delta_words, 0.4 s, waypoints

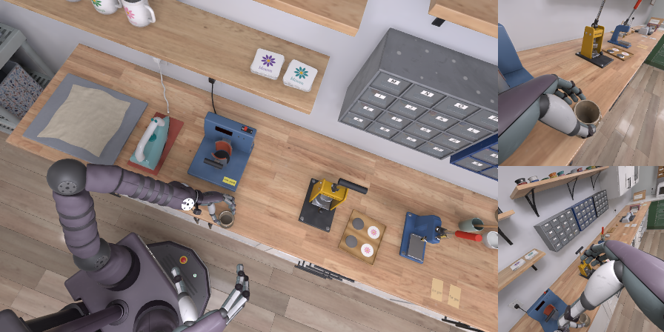R -29 646 -11, 0 57 82, 100 -1 1, 114, tips 15 -24 137, 21 109 141, 4 109 141, -13 110 136, -28 111 118. L -1 1215 195, 36 77 -53, -78 -6 -62, 60, tips 17 -16 143, 24 -87 144, 4 -95 141, -12 -95 136, -27 -98 121. Camera 1302, 8 94 33, 100 -9 0

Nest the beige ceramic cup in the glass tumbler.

R right 0 L right 8 down 13 tipaway 3 open 2t500501500i500500500m500499500r500499500l500499500
